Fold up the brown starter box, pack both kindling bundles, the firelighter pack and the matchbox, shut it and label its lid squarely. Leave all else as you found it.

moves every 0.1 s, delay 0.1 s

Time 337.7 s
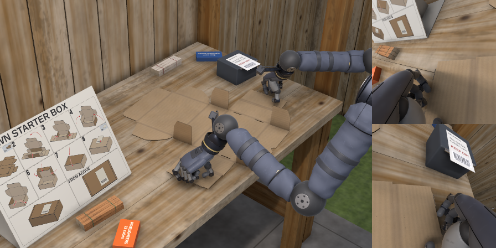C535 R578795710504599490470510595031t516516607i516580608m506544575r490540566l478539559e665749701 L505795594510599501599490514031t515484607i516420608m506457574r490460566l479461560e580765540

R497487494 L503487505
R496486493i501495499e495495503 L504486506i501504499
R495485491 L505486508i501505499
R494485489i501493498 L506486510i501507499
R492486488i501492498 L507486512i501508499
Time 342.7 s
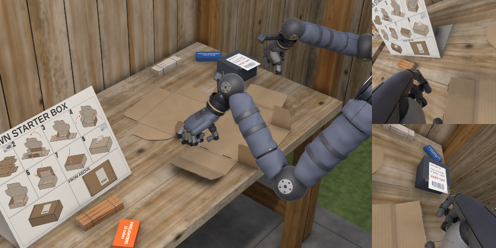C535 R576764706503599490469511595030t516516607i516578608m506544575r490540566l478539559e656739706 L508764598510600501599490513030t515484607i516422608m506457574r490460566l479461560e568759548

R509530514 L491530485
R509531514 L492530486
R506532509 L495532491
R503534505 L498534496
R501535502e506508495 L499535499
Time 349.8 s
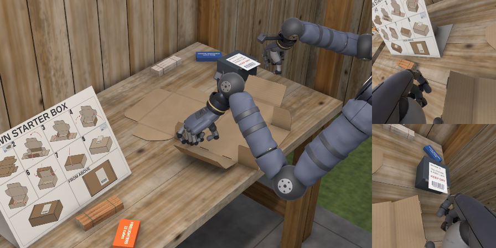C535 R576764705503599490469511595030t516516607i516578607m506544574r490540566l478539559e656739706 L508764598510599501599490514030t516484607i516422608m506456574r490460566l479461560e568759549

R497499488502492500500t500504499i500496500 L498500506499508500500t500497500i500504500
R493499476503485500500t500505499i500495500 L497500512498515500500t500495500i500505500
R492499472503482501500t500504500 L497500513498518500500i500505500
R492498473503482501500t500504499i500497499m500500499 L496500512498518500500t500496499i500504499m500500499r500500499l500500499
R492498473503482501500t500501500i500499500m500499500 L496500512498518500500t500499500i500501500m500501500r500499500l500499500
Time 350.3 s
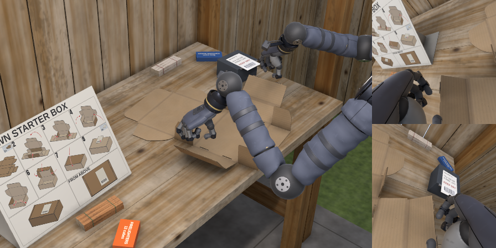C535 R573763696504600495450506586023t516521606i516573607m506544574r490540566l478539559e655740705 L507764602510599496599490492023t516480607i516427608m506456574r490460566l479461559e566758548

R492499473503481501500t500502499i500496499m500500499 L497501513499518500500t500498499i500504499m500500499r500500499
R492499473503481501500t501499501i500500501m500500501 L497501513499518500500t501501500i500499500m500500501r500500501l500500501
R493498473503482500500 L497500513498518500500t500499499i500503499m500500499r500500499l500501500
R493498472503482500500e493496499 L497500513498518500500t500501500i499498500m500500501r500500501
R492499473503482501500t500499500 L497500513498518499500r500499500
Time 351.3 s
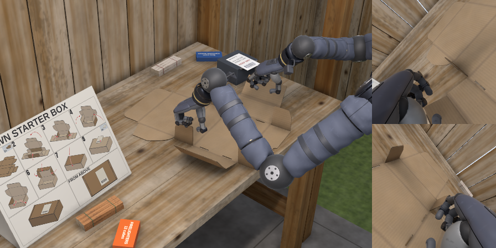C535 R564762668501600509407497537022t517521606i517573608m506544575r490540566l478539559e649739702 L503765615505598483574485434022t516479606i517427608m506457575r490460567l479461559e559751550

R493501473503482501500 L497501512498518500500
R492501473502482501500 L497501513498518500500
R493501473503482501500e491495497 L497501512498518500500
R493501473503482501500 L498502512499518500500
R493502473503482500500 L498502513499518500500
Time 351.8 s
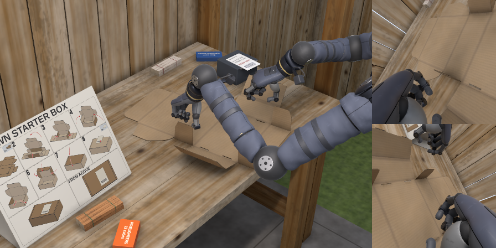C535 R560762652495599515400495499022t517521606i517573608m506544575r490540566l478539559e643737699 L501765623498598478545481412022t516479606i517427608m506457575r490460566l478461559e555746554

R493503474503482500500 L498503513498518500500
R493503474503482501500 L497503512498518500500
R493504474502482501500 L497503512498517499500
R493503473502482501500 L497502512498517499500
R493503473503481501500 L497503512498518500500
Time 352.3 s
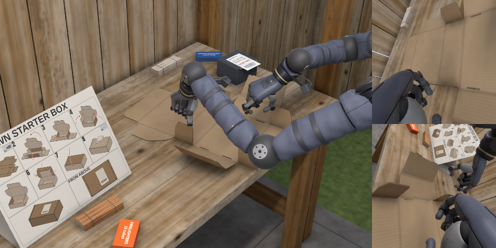C535 R555764637488598518406495465022t517521606i517573608m506544575r490540566l478539559e638735696 L499767629491597476513477403022t516479606i517427608m506457575r490460566l478461559e551742560

R493504473503481501500 L497503512498518500500
R493504474503482501500 L497503512498518500500
R493503474503482500500 L498502513498518500500
R493503474503482500500 L498503512498518500500
R493504474503482501500 L497503512498518500500
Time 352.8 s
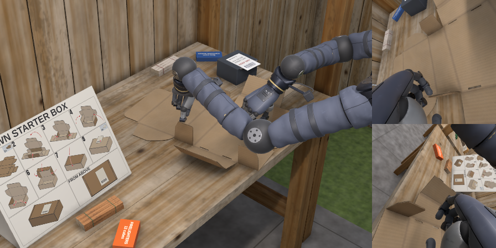C535 R551766623481596519424498435022t517521606i517573608m506544575r490540566l478539559e630733690 L497769636483596477479473406022t516479606i517427608m506457575r490460566l478461559e548735569

R493504474503482501500 L497504511498518500500
R493506475503483501500 L498505512498517500500
R495515480502486501500e489494489 L498513510498514500500
R497522486501490500500e492491495 L498518507499511500500
R498515494e495492499 L499513504500506500500
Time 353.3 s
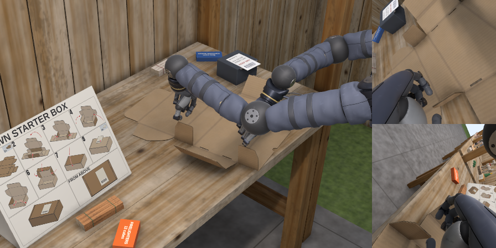C535 R547771610474595517447501415022t517521606i517573608m506544575r490540566l478539559e623729683 L495773642477595479452470418022t516479606i517427608m506457575r490460566l478461559e547728580

Re499498500 L500503501500502500500
L500499500
hold
hold
R500507499t500504500i500496500 L501507500t501496500i500504500
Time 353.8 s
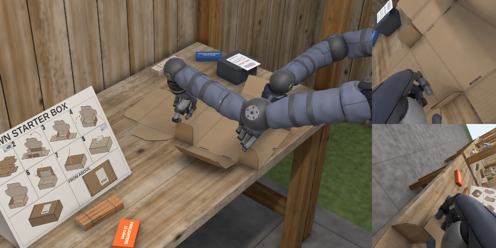C535 R547774609474595517449501414022t517521606i517573608m506544575r490540566l478539559e622728683 L495775643477595480449470420022t516479606i517427608m506457575r490460566l478461559e548726582

R501514497t500505500i500495500 L502514499t501495500i500505500
R502517497 L503516499
R502516498i500495500 L503515499i500505500
R501514499t500502500i500495500 L502515500i501505500
R501513501i501495500 L500513500t500499500i501505500
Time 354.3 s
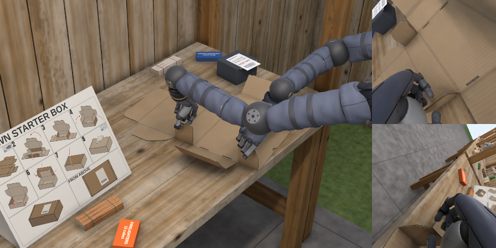C535 R548781608474595517449501414014t517526606i517567608m506544575r490540566l478539559e623731681 L496783642477595480449470419014t517474606i517433608m506457575r490460566l478461559e549729582

R501508501t501503500i501495500 L500508500t500497500i501505500
Rt501503500i501495500 Lt500496500i500505500
Rt500504500i500495500 Lt500496500i500505500
R500499500t500504500i500495500 L501499501t500496500i500505500
Rt500504500i500495500 L501499502t500497500i500505500
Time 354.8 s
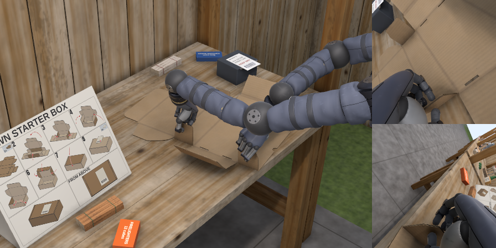C535 R548784608474595517449501414006t517530606i518559608m506544575r490540566l478539559e624733681 L496786643477595480449470419006t517470606i518441608m506457575r490460566l478461559e550730583

R500500501t500503500i501495500 L502500503t500497500i500505500
R501500502t500501500i501495500 L503500504t501497500i501505500
Rt500500499i500498499m500500499 L503500505t500496500i500505499
R501500501t501506496i501494495m500500497r500500498l501500499 L503500505t500496500i500504499
R501500501t501513493i502489492r500500497l501500497 L503501504t500501499i500501499
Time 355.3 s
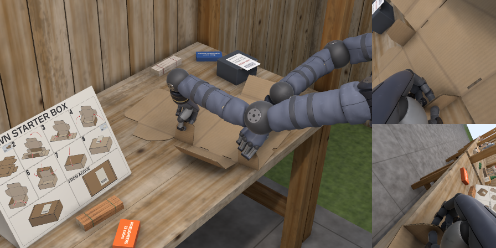C535 R548784608474595517449501414001t517533606i519553608m506544574r490540566l478539559e624733681 L497786645477595480449470419000t518465607i519448608m506457575r490460566l478461559e550730584

Rt502518490i503486490m500500497 L502501503t501496497i501505497m500500498r500500499l501500499
Rm500500497r500500497 L502501501t501488493i502511493m500500497r500500497l501500498
R500500500t502519489i503486491m500500497r500500497l501501498 L504498498t502481488i503515488m500500497l501500497
Rm500500497l501501498 L507496496t502482489i503514489m500500497r500500497
Rm500500497r500500497l500501498 L509496494t502480488i503516488m500500497r500500497l500500498
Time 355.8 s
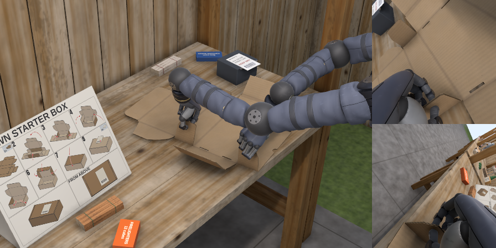C535 R548784609474595517449501414000t518536606i520550606m506544570r490540561l479540555e624733681 L499785645476595480449470420000t517465606i520451606m506456572r490460563l479461557e550731583

Rm500500497l500500498 L511496493500500500500t503480488m500500497r500500497l500500498
Rm500500497r500501497l500500498 L512498491m500500497r500500497l500500498
R499503502 L513499490m500500497r500500497l501499498
Rm500500497l500501498 L513500489
Rm500500497r499501498 L514502489m500500497r500499498l500499498
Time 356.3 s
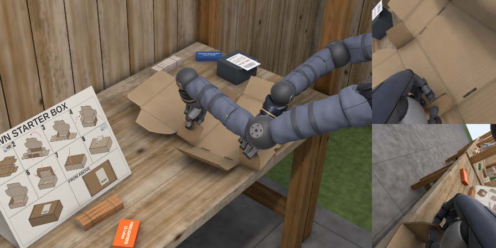C535 R549783608474595516449501414000t518536606i520550606m506545566r491541558l479540553e624733681 L505783641476595480449470420000t516465607i520451607m506455568r490460559l479460554e551737576

L514504488
L514506488
Ri503485489r500502499l500501499 L513509487m500500497r499499499l500499498
L512511488
L510511489
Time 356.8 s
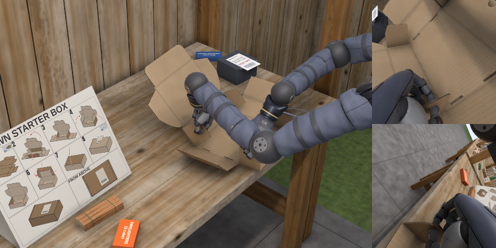C535 R549783608474595516449501414000t518536606i520550606m506545563r490542556l478542551e624733681 L511784636476595481449471419000t518465606i519450608m506455564r490459557l478459551e553743568

R497503503 L508511490m500500499r500499499
R496501504501500501500 L506511493
R493499506502500503500 L504509495
R490497508503500505500
R487495510505500507500 L500506498
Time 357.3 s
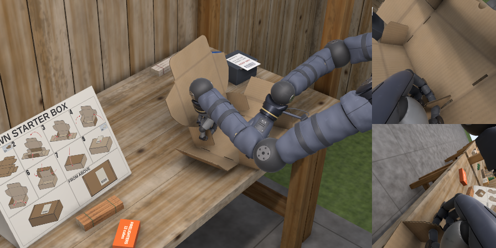C535 R547782609471594518450501414000t518536606i520550606m506545563r490543556l478542550e624733681 L514787633476595481449471419000t519465606i519450608m507455563r490458556l478458551e555746563

R485495511505501508500
R483495512505501508500
R481496513506500509500
R481498514507500510500
R481500514506500510500
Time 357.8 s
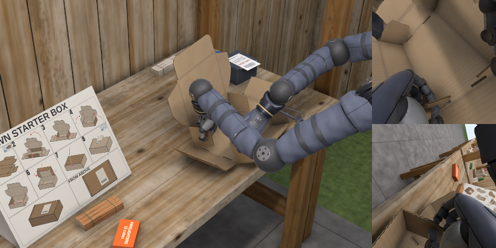C535 R539779614457586527449502414000t519536606i520550606m506545563r490543556l478542550e624731682 L514788633476595481449471419000t519465606i519450607m507455563r490458556l478458551e555747563

R481502513506500509500
R482504512506500509500
R485505511505500508500
R490504508503501505500
Rt500517490i503484488
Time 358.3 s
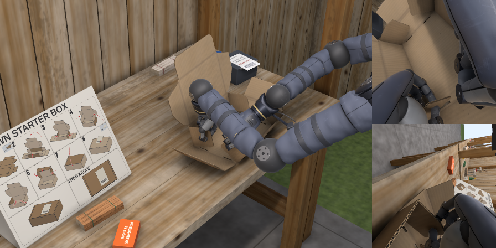C535 R531780619445576534449502414000t519536606i520550607m506545563r490543556l478542550e624733681 L514788633476595481449471419000t519465607i519450607m507455563r490458556l478458551e555747563

R498501503501500500500
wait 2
Rt500513493i503487491
Rt500505498i501495497
Rt500499500i500501500
Rt500498500i500502500
Rt500496500i500504500
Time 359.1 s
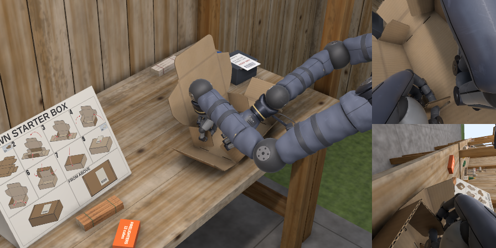C535 R530780620445576535449502414000t519536606i520550607m506545563r490543556l478542550e624733680 L514788633476595481449471419000t519465607i519450607m507455563r490458556l478458551e555747563

Rt500495500i499504500
Rt499488500i498515500m500499506r500498504l500498504
Rt498483503i497522501l500499503
Rt497485502i497521500m500499512r500498507l501498506
Rt497493500i498512500m500500511r500500504l500499502 Lt501480488i504517486r500499500
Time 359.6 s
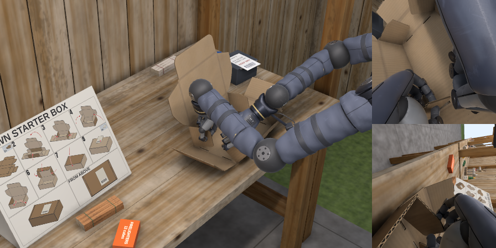C535 R530780620444575535449502414016t518523607i518565607m506544565r490541559l478540553e624733681 L514788633476595481449471419000t519465607i519450607m507455563r490458556l478458551e555747563

Rm500501510r500500503l501498503
Rt500500499m500501509r500500502l501499503
R501505501m499502508r500500502
R505504498499500498500r500500502e499497502
R509502496498500495500r500500502l500500501e499495503
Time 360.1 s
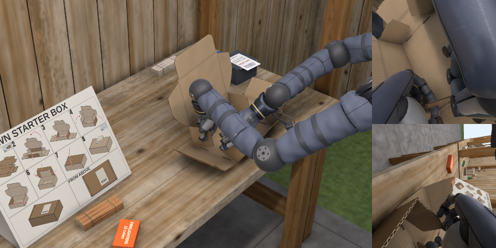C535 R530779620444575535449502414030t516516607i516577607m506544576r490541564l479538558e624732681 L514788633476595481449471419000t518465607i519450607m507455563r490457556l478458551e555747563

R510502495497500494500
R510502495497500494500r500499501
R510498496m500499502l500501501
R510493496500501498500m500499501
R512486495498503498500
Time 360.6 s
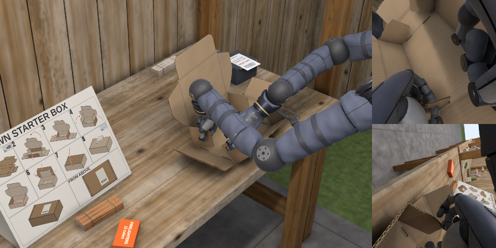C535 R535777617450581531449502414030t516516607i516577607m506545579r490540566l479539559e623730682 L514788633476595481449471419000t518465607i519450607m507455563r490457556l478458551e555747563

R515482494496505498500m501499497
R515488497494508496500m501500496 L501503498500500501500
R514496501491511495500m500500496 L501504498501500502500
R513500503490513494500 L501505497501501504500
R513501503489513494500m500500499 L501506496502502505500
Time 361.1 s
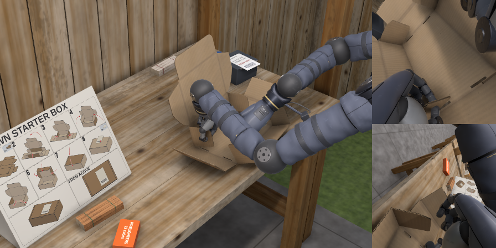C535 R543771615459587528439497421030t516516607i516577607m506544575r490540566l479539560e626732684 L514788633475595482449471419000t518465607i519450607m507455563r490457556l478458551e556747562

R512502503489513494500 L501507496503503506500
R512502504490514494500 L501507496503503507500
R512502503490513494500 L501508495504503507500
R512502504490513494500 L501508495504503507500
R512502504490513494500 L500509495504503507500
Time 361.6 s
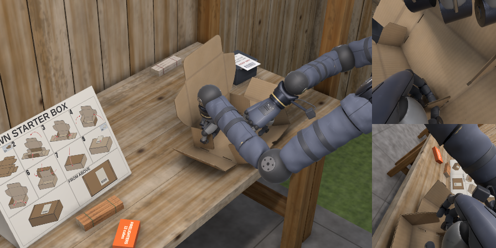C535 R551772616475595518421490440030t516516607i516577607m506544574r490540566l479539560e631739685 L515789632464593490448471419000t518465607i520450607m507455563r490457556l478458551e559751555

R512502504490513494500e510509502 L499510496504502507500
R512503504490513494500e510510502 L499511497
R511503505490514495500e512512501 L498513498
R510505505490515495500
R509506505491515496500 L497509499499500500500
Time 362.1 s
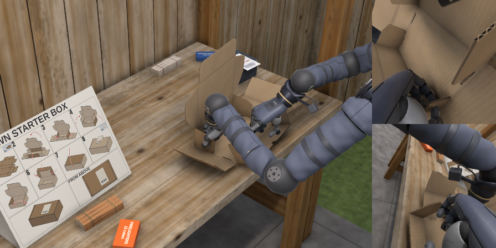C535 R558773618487599505408490461030t516516607i516577607m506544574r490540566l479539560e638746686 L516792631455590497448472419000t519465607i520450606m507455563r490457556l478458551e561753549

R507507504493515498500
R505508504494516500500 Lt500479488i503516489
R504509504494517501500
R503510505495517501500
R502511505497517502500
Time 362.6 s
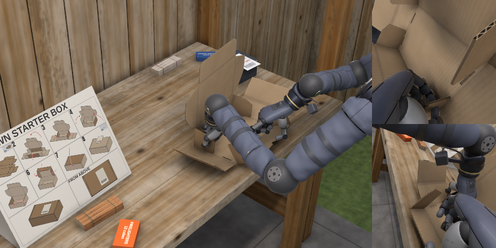C535 R563777620490599492401489495030t516516607i516577607m506544574r490540566l479539560e645754683 L515792631455589498448472419000t519466606i520451605m507455563r490457556l478458551e561753549

R501511504497517503500
R501511503497517503500
R501511504498517502500e508511487
R500512504498517502500e507510487
R500511504498516503500e507510486
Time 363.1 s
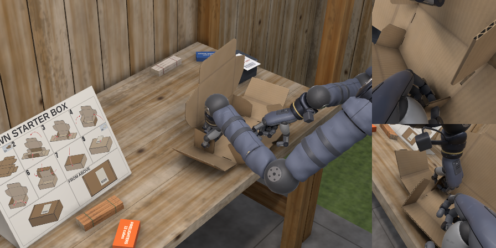C535 R565782622482598490405485528030t516516607i516577607m506544574r490540566l479539560e651762676 L515792631455589498448472419000t518466606i520451605m507455563r490457556l478458551e562753549

R500507502499510502500
hold
hold
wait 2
R498501501
R497502501
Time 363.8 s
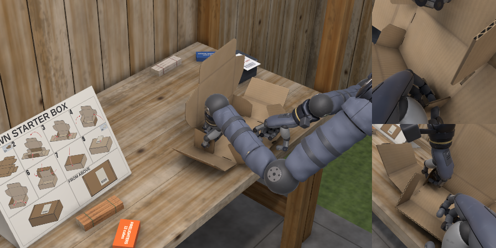C535 R565785623478597492411483543030t516516607i516577607m506544574r490540566l479539560e653764672 L515792631455589498448472419000t518466606i520451606m507455563r490457556l478458551e561754549

Li503515490
R497501501
hold
hold
R493508501499502500500
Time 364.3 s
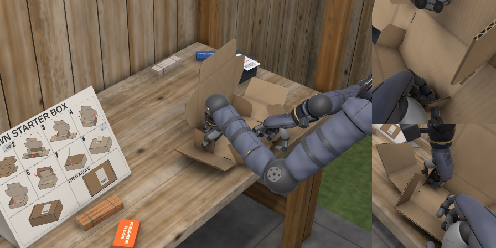C535 R564785623478597492411483543030t516516607i516577607m506544574r490540566l479539560e653764672 L515792631455589498448472419000t518465606i520451606m507455563r490457556l478458551e561754549

R487515501499503500500
R484515504
R484511507
R485504509
R486498510
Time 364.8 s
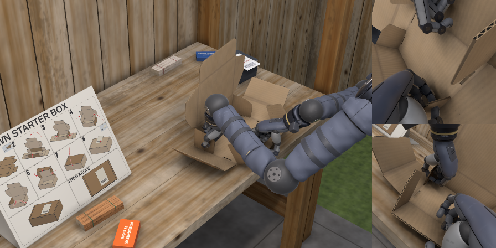C535 R558791625477597492412484545030t516516607i516577607m506544574r490540566l479539560e652764670 L515792631455589498448472419000t518465606i520451606m507455563r490457556l478458551e561754549

R487491509
R488488508
R487487508t499501500e488491504
R486488508
R485489509
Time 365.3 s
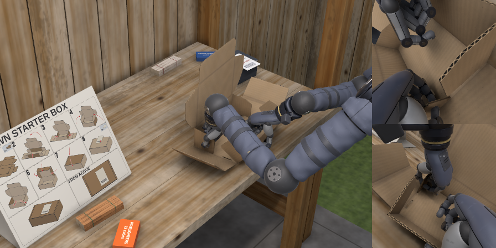C535 R552786629477597492412483545031t516515607i516577607m506544574r490540566l479539560e647761671 L515792631455589498448472419000t518465606i520451606m507455563r490457556l478458551e561753549

R484491509 L498508498
R483493510
R483495510t501502498 L498509498499500501500
R488497507 L499509498503501505500
L499508497507501509500
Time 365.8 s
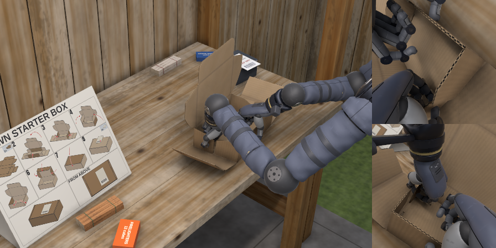C535 R545782634477597492412483545030t516515607i516577607m506544574r490540566l479539560e643758673 L515792631453588499449472419000t518465606i520451606m507455563r490457556l478458551e562754549

L500508497510501511500t500479487i503515491
L500508497510502512500
L499508498510502512500
Rt500501499 L499508498510502513500
L499507498510502513500
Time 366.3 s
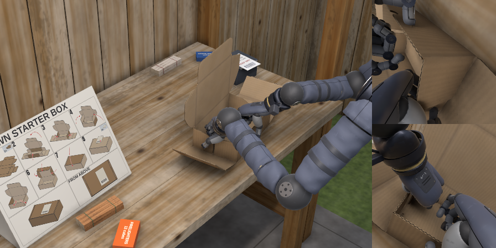C535 R544782634477597492412483545029t516517607i516577607m506544574r490540566l479539560e642757673 L515791631436575517452478415000t515465607i520451606m507455563r490457556l478458551e568757538

L499507498510502512500t504479486i503515490
L499507499506501507500
hold
hold
Rt500499501i500501501
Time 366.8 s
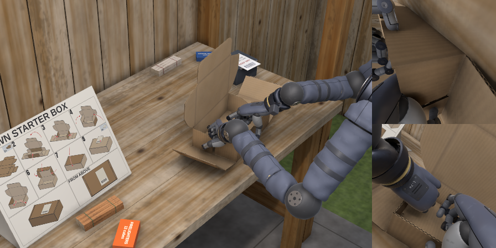C535 R544782634477597492412483545029t516517606i516577607m506544574r490540566l479539560e642757673 L514791631428565526453482414000t515465607i520451606m506454563r490457556l478458551e574759532

Rt500498503i499504506
Rt501492512i498512514
Rt499482516i499521515
Rt499475513i501523510
Rt500480505i501514503
Rt501488500i501506500
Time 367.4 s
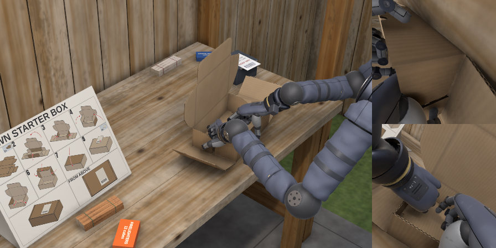C535 R544782634477597492412483545058t516499623i514600624m506544574r490540566l479539560e642757673 L514791631428565526453482414000t515465607i520451606m506454563r490457556l478458551e574759532

Rt500496499 Lt505478485
hold
R500499500501501499500t499509501i500497501
R506493497505504496500t499515501i499489501e490495496
R512485494510506493500t500514501i500488501e481487497
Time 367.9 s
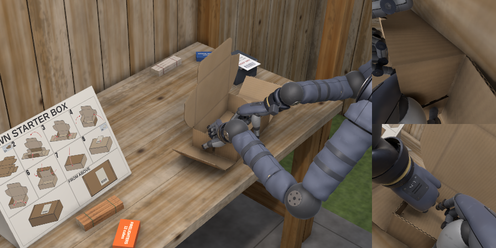C535 R544782634478597492412484545071t516488623i515604624m506544574r490540566l479539560e642757672 L514791631428565526452482414000t515465607i520451606m506454563r490457556l478458551e574759532

R514479497510505493500i500489500e479480506
R514476503508503495500t500506499i500490500e482476515
R515475513504501498500t500511500i500489500e493482521 L499506499500500502500
R516475521502499500500t500512500i500489500e506490525
R518481532501498502500i500494500m500500499r500500499l500500499e519496531 Lt506478485i503514491
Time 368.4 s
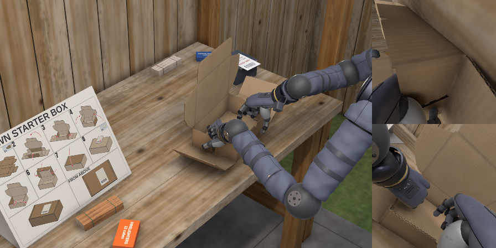C535 R552770636486599507415484549043t515507625i515585626m506544574r490540566l479539560e634748677 L514791631428565526453482414000t515465607i520451606m506454563r490457556l478458551e574759532

R518487541500498504500t499500500i500498500m500499500r499500500e529498536
R519492546500498505500t500499500i500497500m500499500e537503534
R519494546500499505500t500512498i501485497m500500498r500500499l500500499e541504531
R518495546501499505500t500502500i500499500m500501500r501500500l500500501e542499531
R518495547501499505500e544494531
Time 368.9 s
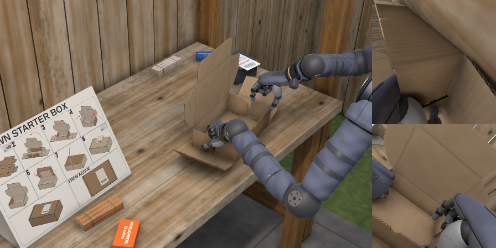C535 R563763657478597508415477547029t515515624i515574625m506543574r490540566l478539559e650748695 L514791631428564526452481414000t516465607i520451606m506454563r490457556l478458551e574759531

R517496547500500505500t500495501r500500501e544491529
R516498547500500504500t500498500e544488525
R514501547500499502500e541486521
R512504546e537485518
R510507546e532485515
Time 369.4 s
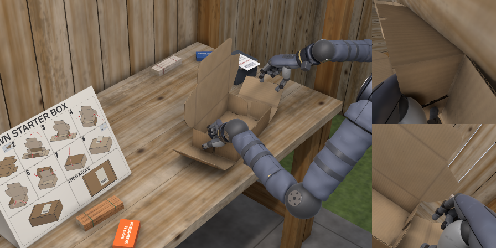C535 R572761683470595508416470545030t515516624i515577626m506544574r490540566l478539560e674742709 L514791631428564526452481414000t516465607i520451606m506454563r490457556l478458551e574759531

R508509545e528485512
R507510545499500499500
R507509542
R504505526
R501502509
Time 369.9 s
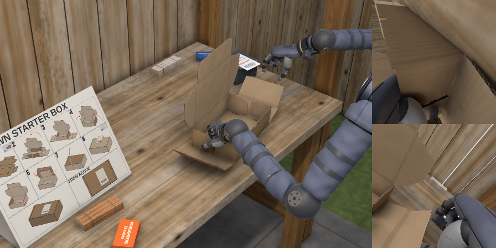C535 R577765707471596507415471545030t515516624i515577626m506544574r490540566l478539560e689734716 L514791631428564526452481414000t516465607i520451606m506454563r490457556l478458551e574759531

R499500500 Lt506478484i503513492
hold
hold
hold
hold
R500500499
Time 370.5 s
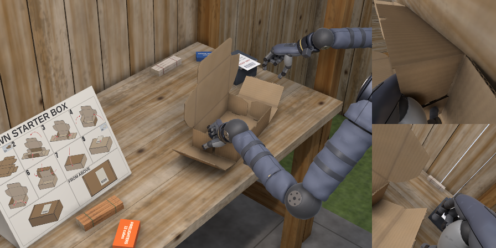C535 R578766710471596507415471545030t515516624i515577626m506544574r490540566l478539560e690734716 L514791631428564526452481414000t516465607i520451606m506454563r490457556l478458551e574759531

hold
hold
hold
Re500505497
Re499517490
Re498527483
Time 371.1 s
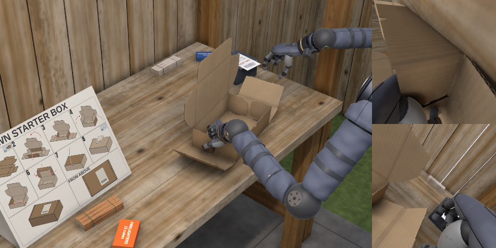C535 R578766709471595507415471545030t515516624i515577626m506544574r490540566l478539560e691735716 L514791631428564526452481414000t516465607i520451607m506454563r490457556l478458551e574759531

R499501500500500499500e497530479
Re496530477
Re495530475
Re493529473
Re491528470
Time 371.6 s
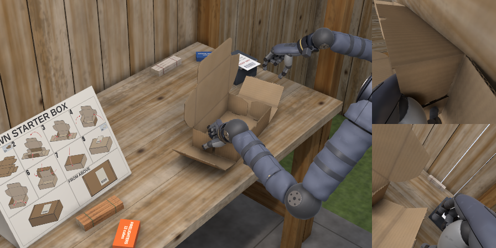C535 R578766709472596507415472545030t515516624i515577626m506544574r490540566l478539560e689750704 L514791631428564526452481414000t516465607i520451607m506454563r490457556l478458551e574760531

Re488527468
Re487525467 Lt507478483i503513493
Re490516477
hold
hold
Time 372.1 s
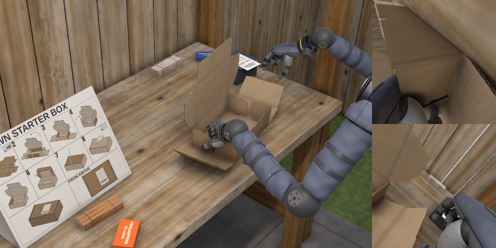C535 R578766709472596507415472545030t515516624i515577626m506544574r490540566l478539560e683763689 L514791631428564526452481414000t517465607i520451607m506454563r490457556l478458551e574759531

R501513503498501501500
R503526506495503503500
R502531508493503504500
R499531507491502505500
R496529503489501506500
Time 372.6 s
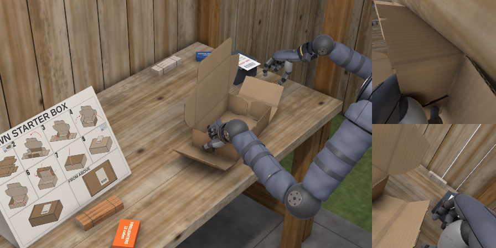C535 R579774711469595502418472549030t515516624i515577626m506544574r490540566l478539560e687765685 L514791631428564526452481414000t518465607i520451607m506454563r490457556l478458551e574759531

R494526499488500508500
R490518493488498509500
R486510487488496510500
R484500484491494509500
R483494483494492508500
